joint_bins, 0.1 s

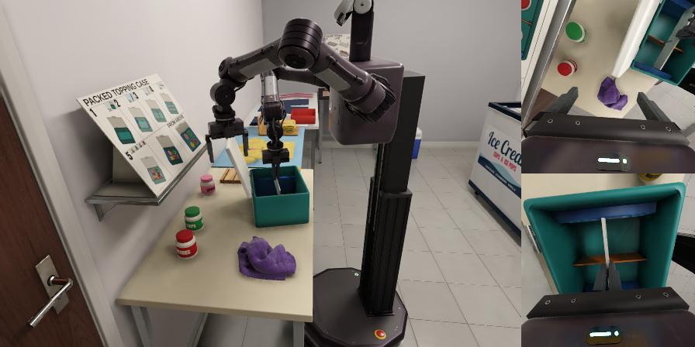R joints 100 23 -119 118 -64 -4 87, 354 -72 147, 0 0 -100, -100 -8 0, 3. L joints 130 23 -129 94 -67 35 -94, 520 142 341, 0 0 -100, -94 -34 0, 110. Torso joints 821. Base. Camera 397 1132 736, 2 -90 -43, -100 1 -5

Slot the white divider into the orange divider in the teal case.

125 127 127 126 130 126 127 0 128 128 128 128 128 128 128 255 128 128 128 128
